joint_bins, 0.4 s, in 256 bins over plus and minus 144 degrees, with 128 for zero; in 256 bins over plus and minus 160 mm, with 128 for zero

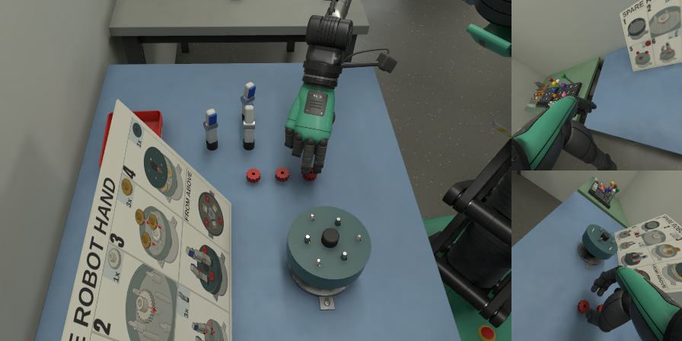R joints 104 102 -102 130 88 -46 -7, 410 -309 65, 0 0 -100, 82 57 0, 30, tips 15 24 124, 24 69 125, 6 69 125, -10 40 65, -22 39 59. L joints 86 49 -51 112 60 -98 50, 542 178 241, 0 0 -100, -100 0 0, 96, tips 15 12 123, 21 -106 124, 4 -106 125, -12 -107 122, -28 -104 102. Torso joints 195. Base. Camera 849 8 686, -42 -46 -78, -75 66 2

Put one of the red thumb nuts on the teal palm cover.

127 128 126 127 127 130 127 80 128 128 128 128 128 128 128 128 128 128 128 128 128 128 128 128 128 128 128 128 128 128 255 128 128 128 128 128 128 128 128 128 128 128 128 128 128 128 128 128 128 128
